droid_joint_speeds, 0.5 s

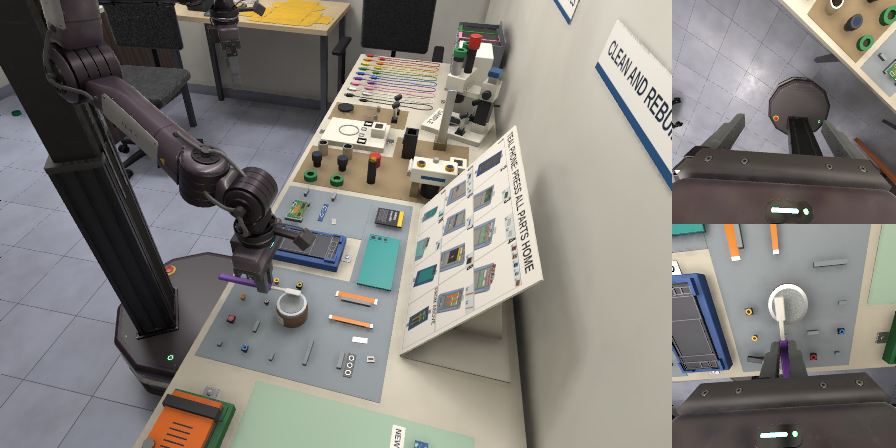R joints -14 -10 52 92 -21 -74 0, 229 -450 71, 0 0 -100, -53 -85 0, 12. L joints -31 12 -18 130 1 -97 20, 269 149 236, 0 0 -100, 0 -100 0, 110. Torso joints 945. Base. Camera 200 -932 652, 24 70 -68, 95 -30 2

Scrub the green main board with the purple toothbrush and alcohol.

[0.01, 0.03, 0.03, -0.08, -0.01, 0.05, -0.02, 1.00, 0.00, 0.00, 0.00, 0.00, 0.00, 0.00, 0.00, 0.00, 0.000, 0.000, 0.000, 0.000]
